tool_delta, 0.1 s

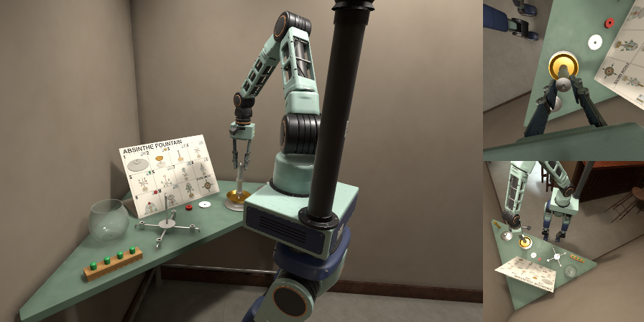R 20 455 1183, 0 100 0, -97 0 22, 32. Base. Camera 658, 2 35 94, 100 -5 0

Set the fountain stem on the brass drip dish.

R501500507500500500468 B500500500
